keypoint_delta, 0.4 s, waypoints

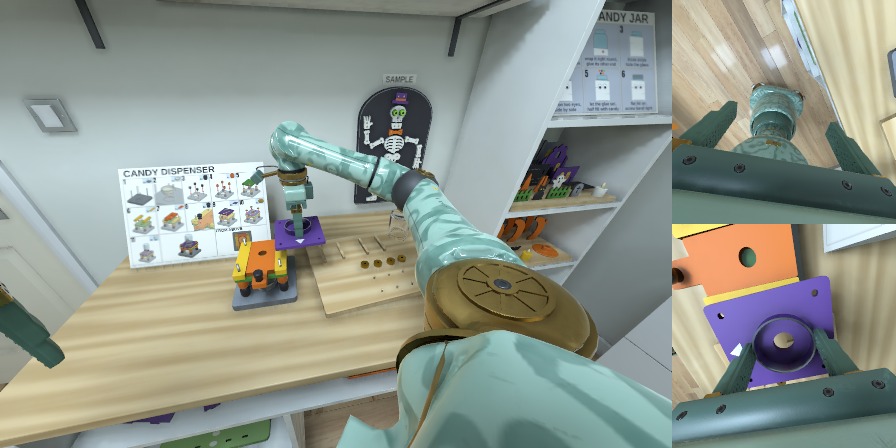R -102 318 511, 0 100 0, -22 0 97, 71. L -280 194 54, 0 100 0, 51 0 86, 110. Base. Head -60 32. Camera 479, 0 53 85, 100 0 0

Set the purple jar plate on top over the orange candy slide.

R396486455496500505504501488 L500500500500500500500500500 B500500500
